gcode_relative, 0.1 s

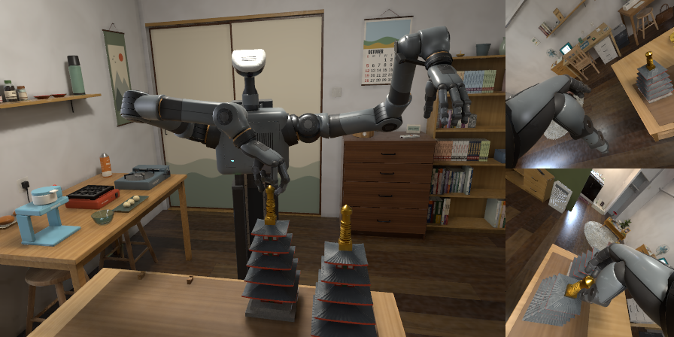R 529 60 376, 0 0 -100, 41 91 0, 33, tips 16 21 123, 26 71 124, 6 71 125, -13 41 66. L 496 504 546, 0 -1 -100, -100 0 0, 96, tips 17 13 122, 29 -106 123, 6 -107 125, -18 -107 121. Base. Camera 1400 44 681, -96 -3 -28, -2 100 -4

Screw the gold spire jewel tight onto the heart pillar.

T1 G91 G1 X0.3 Y-0.1 Z0.7 A0.2 B0.0 C9.9 S30.8
T1 M100 (thumb) -0.1 2.8 0.0
T1 M100 (index) 0.4 -1.1 0.0
T1 M100 (middle) 0.0 -2.3 0.7
